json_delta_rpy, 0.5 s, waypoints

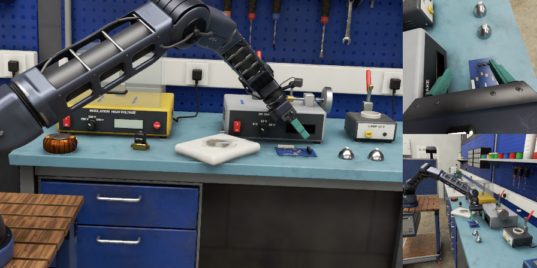R 918 586 63, 66 3 -75, 5 -100 0, 87. Camera 588 -1083 483, 1 97 -26, 100 0 5

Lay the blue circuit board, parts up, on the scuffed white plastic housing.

{"arm": {"position": {"x": -44.0, "y": -31.9, "z": 4.0}, "rotation": {"roll": 0.3, "pitch": 0.1, "yaw": -2.6}, "grip": 0.87}}
